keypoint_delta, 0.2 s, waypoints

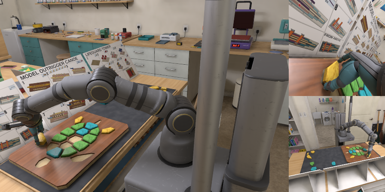R -463 532 736, 0 100 0, -21 0 98, 46, tips 13 0 105, 13 80 106, 5 38 52. Base. Camera 589, -2 44 90, 100 4 0

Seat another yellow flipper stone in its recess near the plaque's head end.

R501510502498499514504499484t501515501i500487501m500500500
